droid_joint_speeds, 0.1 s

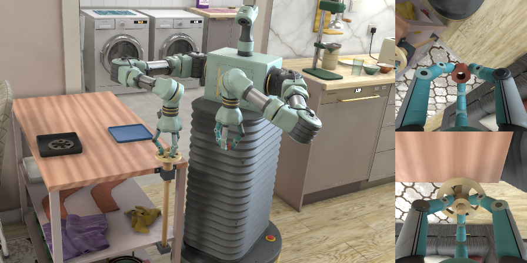R joints 92 27 -93 112 -123 106 111, 441 -82 73, 0 0 -100, -50 87 0, 30, tips 0 -23 145, 20 11 145, -19 11 145. L joints 81 32 -64 124 -143 146 165, 393 132 143, 0 0 -100, -67 74 0, 30, tips 0 24 146, 21 -11 146, -19 -10 144. Torso joints 246. Base. Camera 1716 757 784, -81 -46 -38, -51 85 7

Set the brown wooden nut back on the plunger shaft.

[0.00, 0.00, 0.00, 0.00, 0.00, 0.00, 0.00, 0.77, 0.000, -0.130, 0.045, 0.154, 0.082, 0.067, -0.153, 0.087, 0.067, 0.00, 0.00, 0.00, 0.00, 0.00, 0.00, 0.00, 0.90, 0.000, 0.000, 0.000, 0.000, 0.000, 0.000, 0.000, 0.000, 0.000, 0.000, 0.000, 0.000, 0.00]
